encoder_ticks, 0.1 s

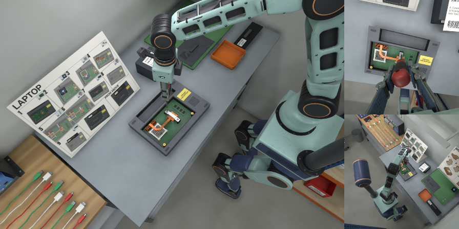R joints -13 23 20 95 -9 64 10, 462 233 190, -1 -1 -100, 43 -90 0, 31. Torso joints 355. Base. Camera 179 574 884, 27 -36 -89, -79 -61 0
1902,2311,2279,3133,1946,2772,2166,31,355,0,0,2048

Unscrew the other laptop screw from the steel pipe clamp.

1850,2301,2214,3137,1972,2765,2472,1,355,0,0,2048
